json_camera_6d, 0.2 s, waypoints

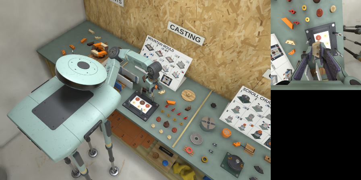R 107 15 1407, -4 59 80, -79 48 -39, 21. Base. Camera 1318, 5 -59 -81
{"arm": {"position": [0.107, 0.015, 1.407], "rotation": [0.616, 0.647, -0.449, -0.787, 0.480, -0.388], "gripper": 0.021}, "base": [0.000, 0.000, 0.000]}

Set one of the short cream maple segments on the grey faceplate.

{"arm": {"position": [0.058, -0.028, 1.430], "rotation": [0.669, 0.616, -0.416, -0.742, 0.518, -0.426], "gripper": 0.012}, "base": [0.000, 0.000, 0.000]}
